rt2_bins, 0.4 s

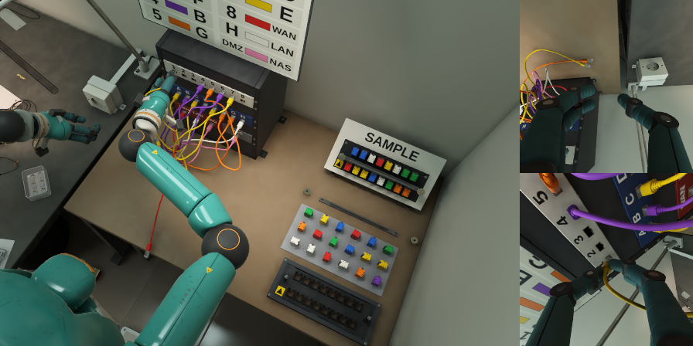R 672 91 303, 93 28 -22, -34 47 -81, 13, tips 0 -8 145, 12 10 145, -12 33 146. L 502 254 196, 62 -11 -77, 19 98 1, 31, tips 0 25 145, 12 -24 146, -12 -23 146. Base. Camera 160 -395 1171, 40 17 -90, 46 -89 3

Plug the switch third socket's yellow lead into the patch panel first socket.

0 129 131 123 134 99 101 255 128 128 128 128 128 128 128 128 128 128 128 128 128 128 128 191 128 128 128 128 128 128 128 128 128 128 128 128
